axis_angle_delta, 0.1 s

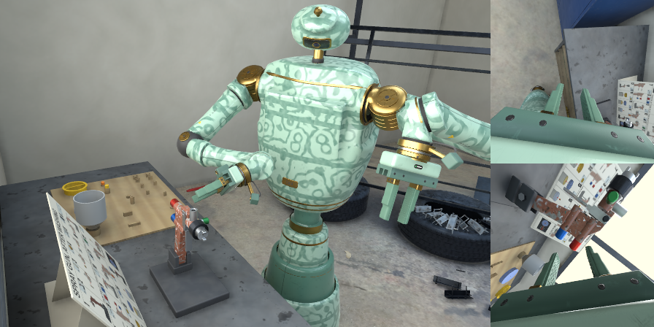R 471 -96 224, 91 -33 -26, 41 65 64, 51. L 416 404 331, 34 0 -94, 72 -64 26, 34. Base. Camera 1148 577 708, -74 -56 -37, -62 78 4

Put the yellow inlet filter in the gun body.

right position: -1.0 -5.7 -0.1; rotation: 0.85 0.47 -0.25 8.1
left position: 0.0 0.0 0.0; rotation: 0.93 0.17 0.34 0.1
base: 0.0 0.0 0.0
